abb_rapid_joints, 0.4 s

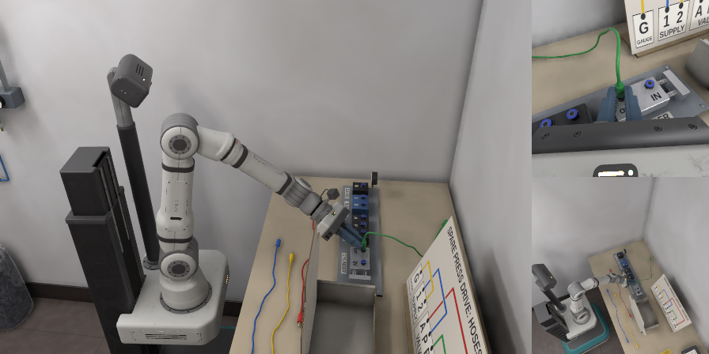R joints -11 3 128 -99 32 121, 588 -16 61, 78 -38 -50, -44 -90 1, 11. Torso joints 222. Base. Camera 437 -1088 965, -8 84 -54, 100 7 -5
MoveAbsJ [-11.0,3.0,128.4,-98.7,32.0,120.6], vmax, fine, tool0;
g_MoveTo 11.4;
Set_torso [221.9];
Set_base [0.0,0.0,0.0];

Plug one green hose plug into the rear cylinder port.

MoveAbsJ [-11.2,2.8,128.5,-99.6,32.5,121.3], vmax, fine, tool0;
g_MoveTo 22.4;
